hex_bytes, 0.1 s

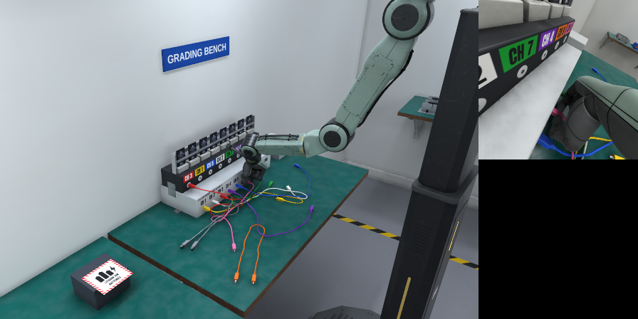R 49 841 1454, -24 97 -1, 53 14 84, 0, tips 23 42 128, 25 66 131, 8 54 76, -13 52 67. Base. Camera 860, 1 45 90, 100 -2 0

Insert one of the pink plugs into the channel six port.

7FC7FE7FD800800800FFD7FB7C481A7F483A81B800800800800800800800800800
